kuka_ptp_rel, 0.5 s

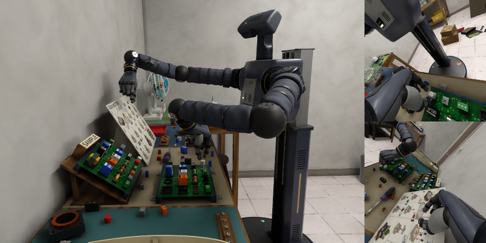R joints 95 24 -75 55 111 -82 -47, 646 -102 263, 0 0 -100, 18 98 0, 8, tips 15 31 124, 15 63 126, 7 44 74, -10 40 66, -21 39 59. L joints 68 52 -75 107 114 -93 -90, 385 189 68, 0 0 -100, 82 58 0, 4, tips 15 -32 124, 16 -60 125, 7 -44 74, -10 -40 66, -21 -39 59. Torso joints 634. Base. Camera 594 1065 401, -15 -97 -21, -99 16 -3

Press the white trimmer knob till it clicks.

L: PTP_REL {A1 -0.59, A2 -0.14, A3 -0.20, A4 -0.34, A5 -0.58, A6 0.36, A7 -0.48}
L: GRIP(0.0)
L: SET_thumb({thumb_x 0.2, thumb_y -6.9, thumb_z 0.1})
L: SET_index({index_x 0.9, index_y 8.0, index_z 0.7})
